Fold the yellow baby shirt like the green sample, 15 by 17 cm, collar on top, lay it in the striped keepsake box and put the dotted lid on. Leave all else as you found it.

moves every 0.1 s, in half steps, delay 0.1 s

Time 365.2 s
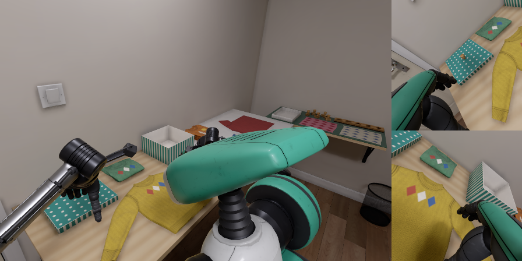C523 R497631442500600500431501573096t515488623i521606624m504606625r487607622l472604602e588624431 L433600355500600499569499428096t515512623i521394624m504394625r487393622l472396602e418585266

hold
B499497501
B498488505
B496476510
R506500503 B495464515
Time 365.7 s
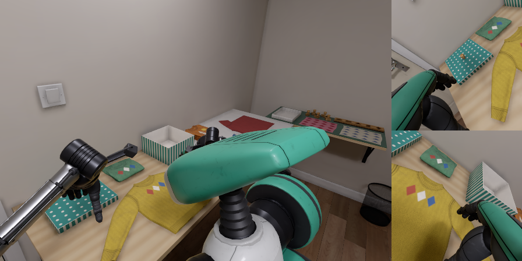C523 R497631442501600500430501572096t515488623i521606624m504606625r487607622l472604602e589624432 L434600355501600499570499428096t515512623i521394624m504394625r487393622l472396602e420585266

B494455518
B493448521
B492445522
B492444523
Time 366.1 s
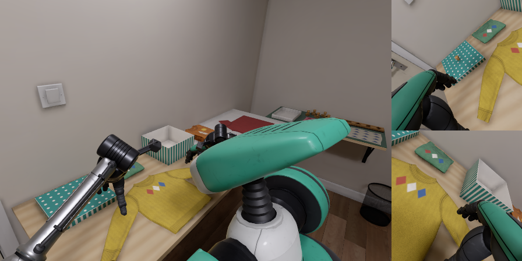C523 R506631451501600500427501568096t515488623i521606624m504606625r487607622l472604602e597624444 L448600361501600499573499432096t515512623i521394624m504394625r487393622l472396602e436585270

B492445522
B492449521
B493456518
B495466514
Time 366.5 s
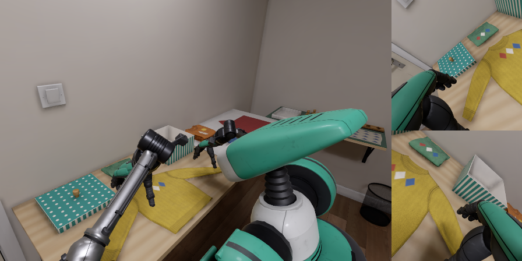C523 R515631461500600500423501564096t515488623i521606624m504606625r487607622l472604602e607624461 L462600368500600499577499436096t515512623i521394624m504394625r487393622l472396602e458585277

L497500495 B497477510
B499489505
hold
hold
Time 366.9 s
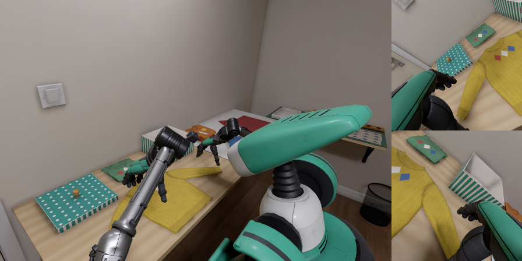C523 R519631466500600499421501561096t515488623i521606624m504606625r487607622l472604602e611624469 L469600372500600499579499439096t515512623i521394624m504394625r487393622l472396602e467585280

hold
hold
hold
hold
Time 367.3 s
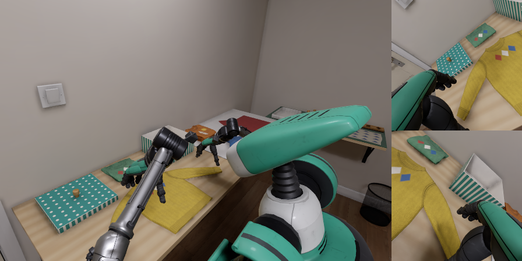C523 R519631466500600500421501561096t515488623i521606624m504606625r487607622l472604602e610624469 L468600371501600499579499439096t515512623i521394624m504394625r487393622l472396602e467585280

hold
R496500499500498500500t500501501i500499501m500498500r500498500l500499501 L497502504500502500500t500499500i500501500m500502500r500502500l500501501
R492502501500496500500t500507501i500493501m500493500r500493500l500495503 L494506509500504500500t500493501i500507501m500507500r500507500l500505503
R486504502500492500500t500511501i500488501m500488500r500488500l500492504 L489512516500508500500t500489501i500512501m500512500r500512500l500508504
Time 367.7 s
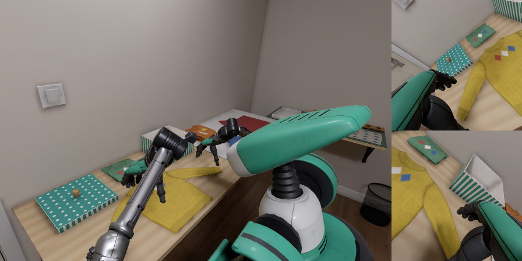C523 R518631466500600500421501561096t515489623i521604625m504605625r487605622l472604603e610624469 L468600372501600499578499438096t515511623i521396625m504395625r488394622l472396603e467586280

R479504502500488500500t500514501i500486501m500488500r500488500l500492504 L484518522500512500500t500485501i500514501m500512500r500512500l500508504
R471506503500482500500t500513500i500488500m500488500r500488500l501492504 L480524531500518500500t500487500i500512500m500512500r500512500l501508504
R463508502500480500500t500512500i500489500m500488500r500488500l501493503 L477528537500520500500t500488500i500511500m500512500r500512500l501507503
R459510503500476500500t500513500i500490500m500488500r500488500l501490502 L472532544502524500500t500487500i500511500m500512500r500512500l501510502
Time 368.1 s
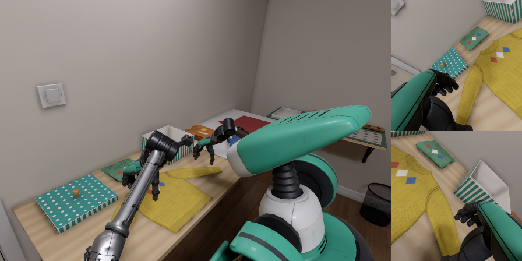C523 R513632467501600500415501552069t515505624i521588626m504590625r488590622l472593608e607625469 L465605377501600499572499430069t515495624i521412626m504410625r488410622l472406608e466587282

R455512504500474502500t500513500i500489500m500488500r500488500l500488501 L469538549502526500500t500487500i500512500m500512500r500512500l500512501
R451514503500472502500t500511500i500488500m500488500r500488500l500489500 L464542553502528500500t500489500i500512500m500512500r500512500l500511500
R446514505502470502500t500503500i500498500m500499500r500494500l499493500 L464544557502530500500t500497500i500502500m500501500r500506500l499508500
R444514504502468500500t501517497i500491498m500495499r500495500l500494500 L461544560502532502500t501483497i500509498m500505499r500505500l500506500e487510530
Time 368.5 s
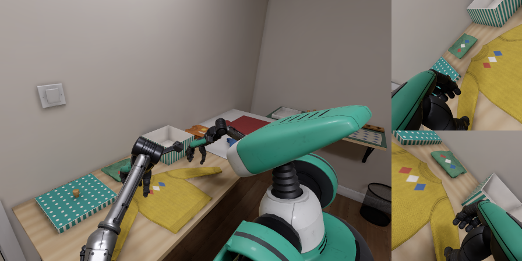C523 R503635467500600499406501535041t515519624i521574626m504575625r488575622l473579609e601627469 L458613387501600499557499418040t515481624i521426626m504425625r488425622l473421609e463590286

R442514504500468500500t500501500i500498500m500497500r500498500l500497500 L459546562502534502500t500499500i500502500m500503500l500502500
R440514504500468502500t500503500i500496500m500497500l500497500 L458546564502534500500t500494499i500506499m500504499l500502500
R440514506500466502500t501515496i500490498m500494499 L458550564502534500500t501483495i500511498m500507499
R442514506500466502500t500498500i500501500m500499500 L458550564502534500500t500503500i500499500m500501500
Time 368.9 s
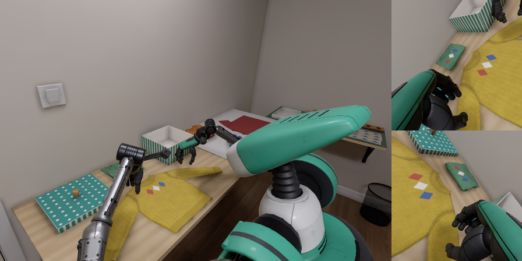C523 R493638468501600500401501515033t515524624i521571625m504573625r488572622l473575609e590629468 L451621399501600499538499408031t515475624i521430625m504428625r488428622l473425609e460593294

R442514504502466502500 L458548564502534502500t499507502l500501500
R444514504502468500500i500506501 L461546562502532502500t499513503
R445514502500470500500 L463544559502530500500
R449512503500472502500 L464540555502530500500
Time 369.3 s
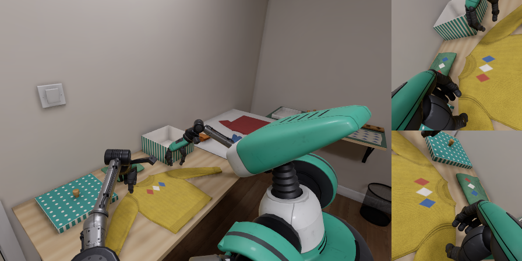C523 R480641470501600500400501491032t515524624i521571625m504571625r488572622l472574609e579629465 L443632412500600499515499401032t515476624i521430625m504429625r488428622l472426609e458598307

R453512504502472502500 L466538553502528500500e501516565
R459510505502476502500 L469534547502524502500
R463508504500478500500 L475530540502522502500
R467508502500482500500 L480526533500518500500
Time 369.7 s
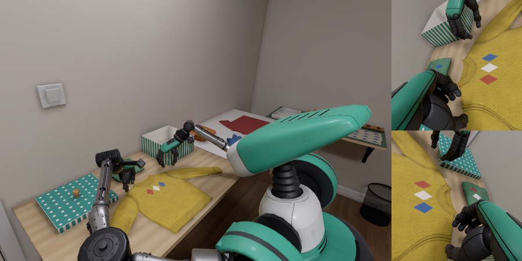C523 R469644471500600500405500470034t515523624i521571625m504571625r488572622l472574609e568626462 L435641424500600500493500400034t515478624i521429625m504429625r488428622l472426609e458602320

R473504501500486502500 L483522527500514500500
R484504501502490502500 L486514520502510500500
R490500500502494500500 L492506513502508502500
hold
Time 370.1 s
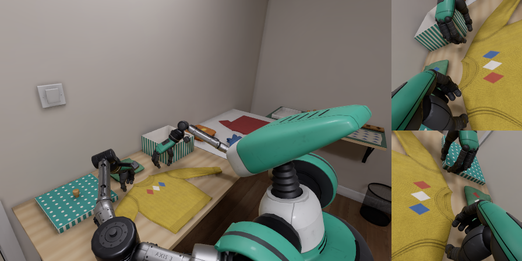C523 R464645471500600500408500460034t515523624i521571625m504571625r488572622l472574609e561623459 L432645430501600500483500401034t515478624i521429625m504429625r488428622l472426609e460605330

hold
L500500498
hold
R500500500
R500504500 L502504500
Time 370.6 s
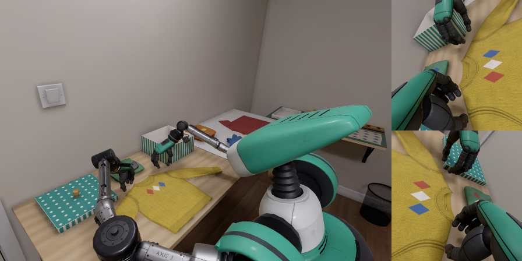C523 R464645471500600500408500460034t515523624i521571625m504571625r488572622l472574609e560622459 L431645430500600500482500402034t515478624i521429625m504429625r488428622l472426609e460605332

R502508498 L502508500
R504516499 L502514498
R504520499 L503518496
R504522499498498502500 L505522497
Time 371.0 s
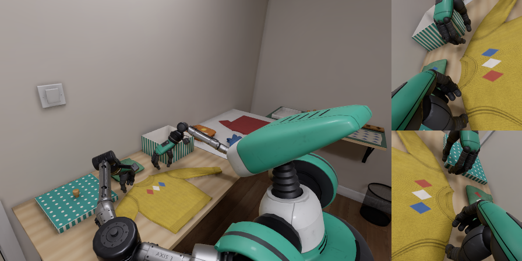C523 R464648471500600500408500460034t515523624i521571625m504571625r488572622l472574609e561623459 L432648430500600500482500402034t515478624i521429625m504429625r488428622l472426609e460606331

R502520498 L504522499
R502518498 L504518499
R502512498 L502512498
R502506498
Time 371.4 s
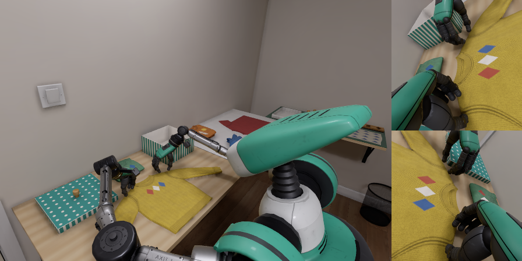C523 R465652471500600499409499459034t515523624i521571625m504571625r488572622l472574609e562626459 L433652429500600500482500402034t515478624i521429625m504429625r488428622l472426609e460608330

hold
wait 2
L500500500
R500502500 L500502500
R500506500 L502506500
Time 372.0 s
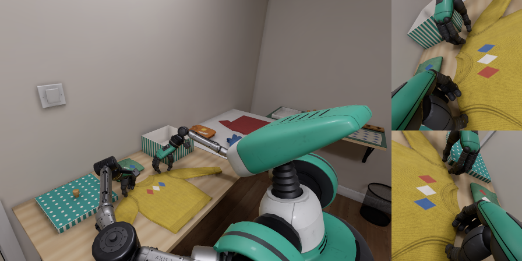C523 R465652471499600499409499459034t515523624i521571625m504571625r488572622l472574609e562626459 L432653429500600500482500402034t515478624i521429625m504429625r488428622l472426609e460609330

R500508500 L502506500
R500506498 L500506498
R500506498 L500506498
R502506500 L500506500
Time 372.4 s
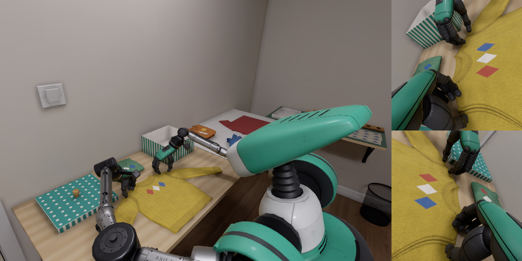C523 R465654471499600499409499459034t515523624i521571625m504571625r488572622l472574609e562627458 L432654429500600500482500402034t515478624i521429625m504429625r488428622l472426609e460609330

R502506500 L500506500
R500504500 L500504500
hold
hold
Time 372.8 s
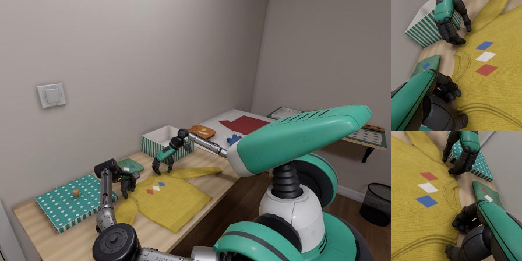C523 R465655471499600499409499459034t515522624i521571625m504571625r488572622l472574609e563628458 L432655429500600500482500402034t515478624i521429625m504429625r488428622l472426609e460610330

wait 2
R500502500t500500501 L500502500
R500504500 L500506500
R502506500t500500501 L500508500
R502508500 L500506500
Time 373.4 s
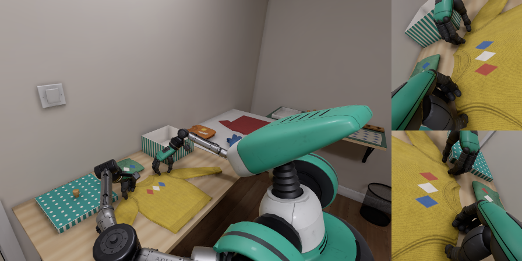C523 R465655471499600499409499459034t515522625i521571625m504571625r488572622l472574609e562628458 L432656429500600500482500402034t515478624i521429625m504429625r488428622l472426609e460610330

L500508500
Rt500499500
L500508500
Li500499500
Rt500498500 Li500499500
Li500499501
Lt501501500
R500508500t501498500
hold
Lt501501501
R500508502
Ri500501501
Rt501501500i500499500m500497500r500497500l500498500 Lt501498500i500503500m500502500r500503500l500502500
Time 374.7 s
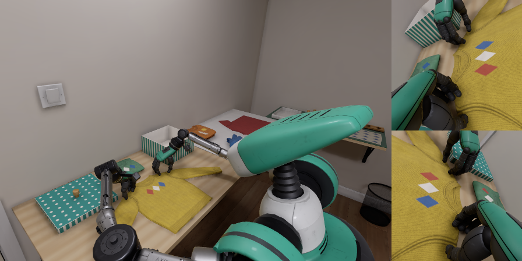C523 R465655470499600500409499459034t515522624i521571625m504571625r488572622l472574609e563628458 L433656429500600501482501402034t515478625i521429626m504429625r488428622l472426609e460610330

R498508500t500504500i500496500m500495500r500495500l500495500 L500508502t500494500i500506500m500504500r500505500l500505500
R496508499i500495500r500495500 L501508504r500505500
R494508499m500495500r500495500l500495500 L501508506i500507500m500504501r500505500l500505500
R494508499t501504500i500495500m500495500r500495500l500495500 L501508506t501494500i500507500m500504501r500505500l500505500
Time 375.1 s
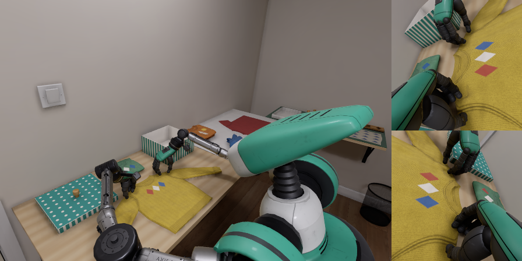C523 R465655470499600500409499459029t514524624i521568625m504567625r488567622l472570609e562628458 L433656430500600500482500402026t514474625i521434626m504432625r488433622l472430609e460610330

R494508499t501504500i500495500m500495500r500495500l500494500 L499508506t501494500i500507500m500505500r500505500l500506500
R494510499i500495500m500495500r500495500l500494500 L499508506i500507499m500506499r500505500l500506500
R494510499t500505500i500494500m500495500r500495500l500494500 L499510506t500494499i500508499m500506499r500505500l500506500
R494510499i500494500m500495500r500495500l500494500 L499508504498498500500t500494499i500507499m500505500r500505500l500506500
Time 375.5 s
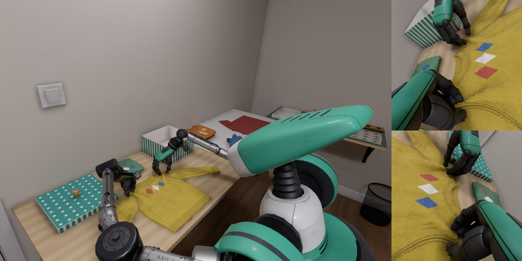C523 R463655470499600499409499459021t515526624i521563626m504561625r488561622l472563610e561627458 L433656431500600501482501402014t515469625i521441626m504439625r488439622l472437609e460610332

R494510499t500505500i500494500m500495500r500494500l500494500 L499508504i500506500m500504501r500505500l500506500
R494510499t500505500i500493499m500495500r500494500l500494500 L499508506t500496500i500506500m500504500r500505500l500506500
R496510499t500505500i500493499m500495500r500494500l501494500 L499508506t500496500i500506499m500505500r500505500l501506500
R496510499t500506500i500493500m500495500r500494500l501494500 L499508506t500496500i500506498m500505500r500505500l501506500
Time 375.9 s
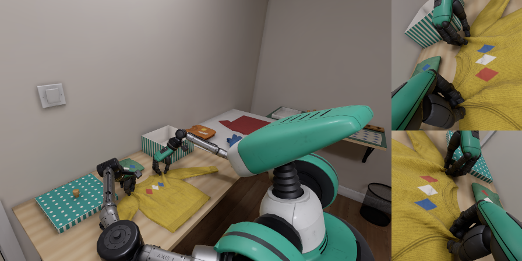C523 R462655469499600499409499459011t515530624i521557626m504556625r488555622l472556610e560627457 L433656432500600500483500401004t515464624i521447626m504444625r488445622l472444610e461610333

Rt500506500i500495500m500495500r500494500l501495500 L499508504t500494500m500505500r500506500l501505500
Rt501507500i500494499m500494500 Lt500498500m500505500r500506500
Rt501507499i500494498 Lt500498499i500504499m500506500
Rt501512496i499493497m500497498 L498510500t502479493i499509497m500505497
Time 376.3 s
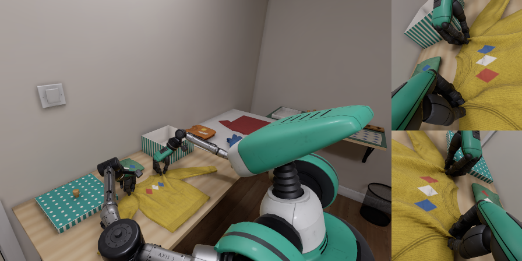C523 R462655469499600500409499459001t514534625i521551626m504550626r487548622l473550610e560627457 L433656433500600500483500401001t515465626i521449625m504449626r487452622l473451610e461610334

R498510502t503529488i498484493m501492495 Lt505463483i498517492m501508494
Rt506542477i497477488m501488492 Lt507452472i497523487m501511492
Rt507545474i497474486m501486492 Li497525487
Ri499474486 Lt507455473
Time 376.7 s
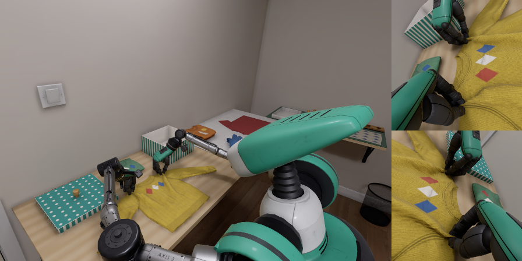C523 R462655469499600500409499459000t515537624i520550625m505550626r488547622l473549610e560627457 L433656433500600500483500401000t515462625i521448626m505450625r488453622l473451610e461610334

hold
Lt507455473m500513493
R502506502 L500508500
R502502502 L500502500i497526486
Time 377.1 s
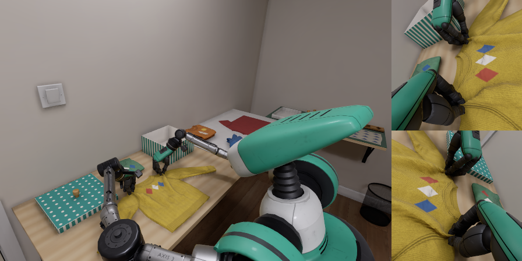C523 R462655469499600500409499459000t515538624i521551626m505550626r488547622l473549610e560627457 L433656433500600500483500401000t515461625i521449626m505450625r488453622l473451610e461610334

R502494502502502498500 L500492500500502500500t507455473i497527486
R502482500 L500480500
R504470499502500500500 L502468498502502502500t507455473
R505460497504500503500 L505460495504500503500m503511494
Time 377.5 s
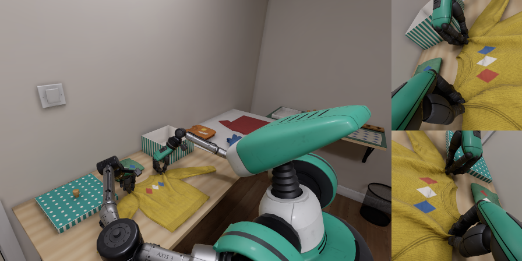C523 R462653469500600501408500460000t516538624i521551626m505550626r488547622l473549610e560626457 L433653433500600500482500402000t515460624i521447626m502452624r488454622l473451610e461610334

R507456495503500505500 L507454493505500505500
R510448492505500507500 L508446491505500507500
R512442490507500507500 L510440490505500507500
R514438488506500509500 L515438486507500507500t506456473
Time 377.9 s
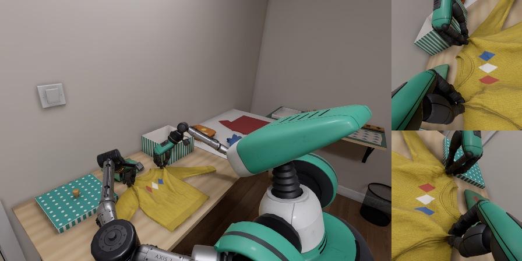C523 R463643468496600504408498460000t516538624i521551626m505550626r488547622l473549610e561624459 L434643432495600504482503402000t515459625i521447626m503451625r488454622l473451610e460606330

R515438486506500509500 L515438486506500509500e493474468
R514442488506500509500t506542475 L513444486506500509500e495474471
R512450490505500507500 L510450488507500507500
R508460491505500505500 L508462491505500505500
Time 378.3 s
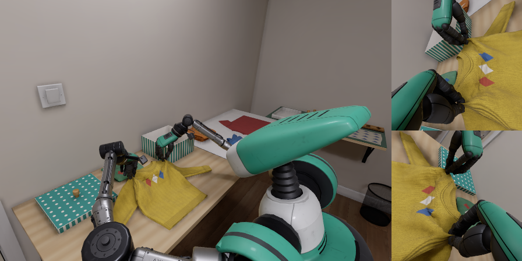C523 R465632466490599508409494460000t516538624i521551626m505550626r488547622l473549610e564623461 L437632429490599508482506402000t515459624i521447627m503451625r488454622l473451610e458602324

R505476493504500503500 L505476493501500504500m502512493
R502488498 L504488499
hold
hold
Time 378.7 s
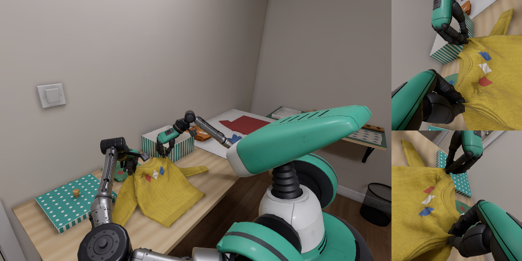C523 R466626465488599511409493460000t516538624i521551626m505550626r488547622l473549610e565621462 L438626428487599510481508402000t516459624i522446627m505451625r488454622l473451610e458600321

Li496530485
L500500498
hold
hold
hold
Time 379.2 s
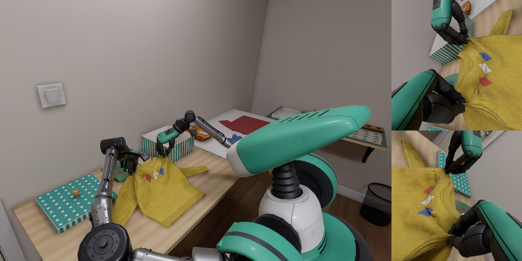C523 R466626465488599511409493460000t516538624i521551626m505550626r488547622l473549610e565621462 L438626428487599510481508402000t516459625i522446627m505450625r488454622l473451610e458600322

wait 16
R502492498502500502500 L500492498502500500500
R503484496501500504500 L500484498504500503500
R503472496503500507500 L503470496505500507500
R503460494505500509500 L503460494506500509500
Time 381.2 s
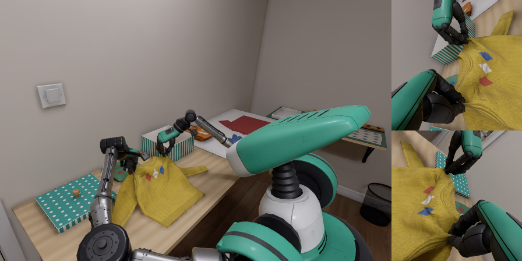C523 R467624465486598512409492459000t516538624i521551626m505550626r488547622l473549610e565621462 L438624428486598512481509402000t516459624i522447627m505450625r488454622l473451610e458599321

R503448492508500510500 L501450492506500509500
R502442490510500512500 L503444492508500510500
R501438492510498514500 L503436492510500512500e501476484
R503436492510498514500e503476507 L503436492510498514500e503474482
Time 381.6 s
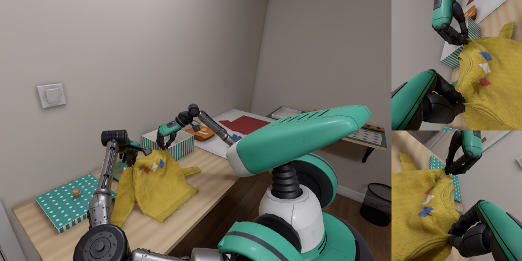C523 R467614463478596517410487459000t516538624i521551626m505550626r488547622l473549610e565619463 L438614427479596517480513403000t516459624i522447627m505450625r488454622l473451610e458597319

R503436492510500514500 L502434490510498514500e503478484
R503434492510500514500 L503434492512500514500e502482486
R501444492510500512500 L501444492510500512500e502486488
R499448494508500512500 L499448494508500512500e504482490
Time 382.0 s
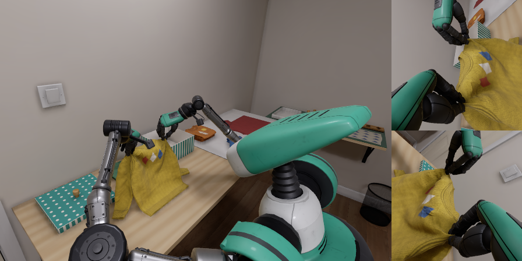C523 R467601462469592524412481457000t516538624i521551626m505550626r488547622l473549610e566614464 L438601426469592525479519404000t516459624i522447627m505450625r488454622l473451610e458592315

R497454495508500512500 L496454497508500512500
R494456499508500512500 L494456499508500512500
R489460502508500512500 L489460502508500512500
R483458507508500512500 L483458507510500512500
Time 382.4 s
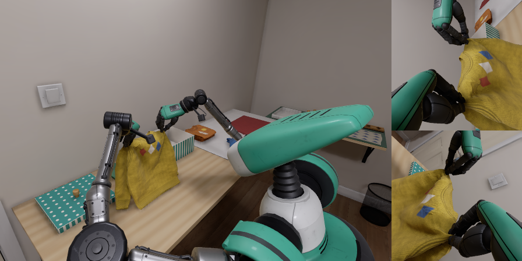C523 R465591462462587530413477456000t516538624i521551626m505550626r488547622l473549610e565610464 L436591425462588530478523405000t516459624i522447627m505450625r488454622l473451610e459589314

R480458511510500512500 L480460511510500512500
R478460512510500512500 L478458512510500512500
R478462512508500512500 L478460512508500512500
R478466512508500512500 L478464512508500512500
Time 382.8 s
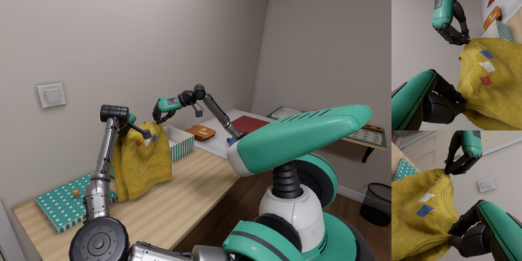C523 R461583464456583535415473454000t516538624i521551626m505550626r488547622l473549610e562606463 L432583428456583535476527407000t516459624i522447627m505450625r488454622l473451610e459587316

R479470513506500509500 L479470513506500509500
R484474511507500507500 L482476511507500507500
R489480506505500507500 L488482508505500505500
R493488505 L491488503
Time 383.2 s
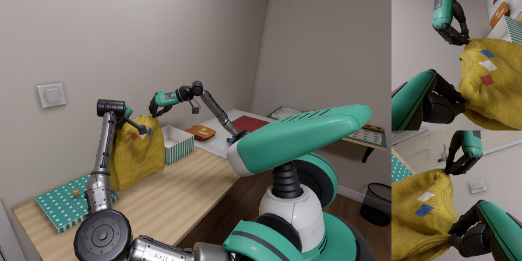C523 R456577467451578538417470453000t516538624i521551626m505550626r488547622l473549610e559603461 L428577431451578539474530408000t516459624i522447627m505450625r488454622l473451610e460586319

R496494501 L496492501502500502500
hold
hold
hold
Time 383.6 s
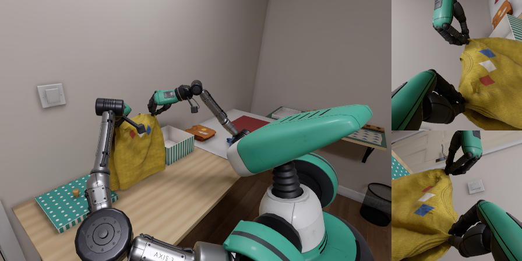C523 R455575468449577539418469452000t516538624i521551626m505550626r488547622l473549610e559602461 L426575431450576540473531409000t516459624i522447627m505450625r488454622l473451610e460586320

hold
hold
R502498500
hold
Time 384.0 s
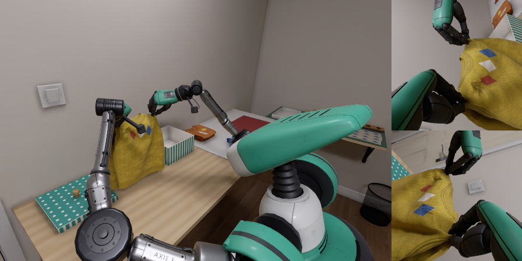C523 R455576468449577539418469453000t516538624i521551626m505550626r488547622l473549610e559602461 L426576431450576540473531409000t516459624i522447627m505450625r488454622l473451610e460586320

hold
hold
hold
hold
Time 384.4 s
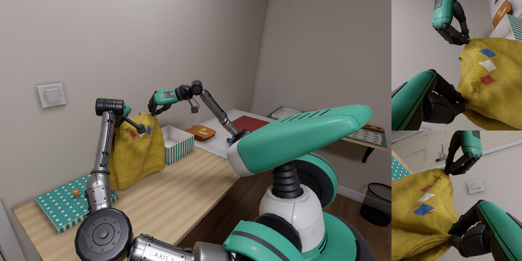C523 R455575468449577539418469453000t516538624i521551626m505550626r488547622l473549610e559602461 L426576431450576540473531409000t516459624i522447627m505450625r488454622l473451610e460586320

hold
hold
hold
hold
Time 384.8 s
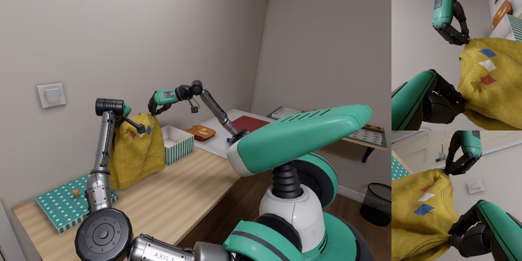C523 R455575468449577539418469453000t516538624i521551626m505550626r488547622l473549610e559602461 L426576431450576540473531409000t516459624i522447627m505450625r488454622l473451610e460586320

hold
hold
hold
hold
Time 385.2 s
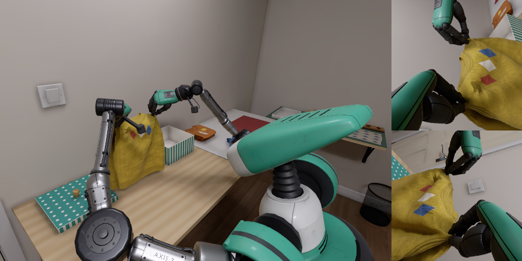C523 R455575468449577539418469453000t516538624i521551626m505550626r488547622l473549610e559602461 L426576431450576540473531409000t516459624i522447627m505450625r488454622l473451610e460586320

hold
hold
hold
hold
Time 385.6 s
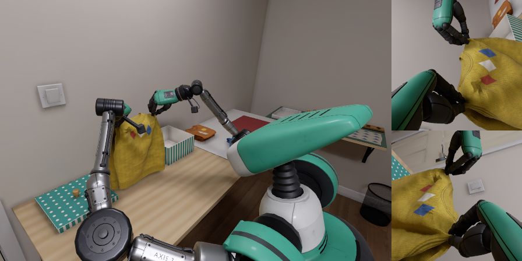C523 R455575468449577539418469453000t516538624i521551626m505550626r488547622l473549610e559602461 L426576431450576540473531409000t516459624i522447627m505450625r488454622l473451610e460586320

hold
hold
hold
hold
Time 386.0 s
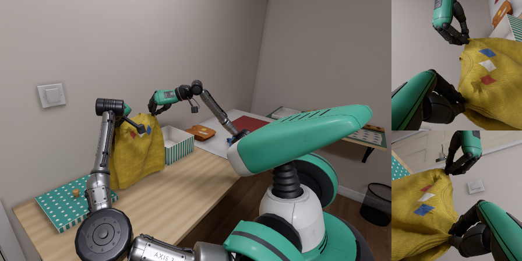C523 R455575468449577539418469453000t516538624i521551626m505550626r488547622l473549610e559602461 L426576431450576540473531409000t516459624i522447627m505450625r488454622l473451610e460586320

hold
hold
hold
hold
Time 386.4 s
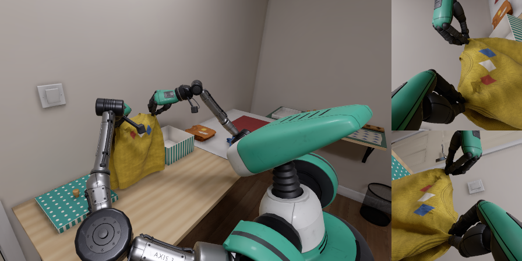C523 R455575468449577539418469453000t516538624i521551626m505550626r488547622l473549610e559602461 L426576431450576540473531409000t516459624i522447627m505450625r488454622l473451610e460586320

hold
R497500504 L495500503
R490500508 L490500508
R481502515 L481502515
R474504520 L474504520
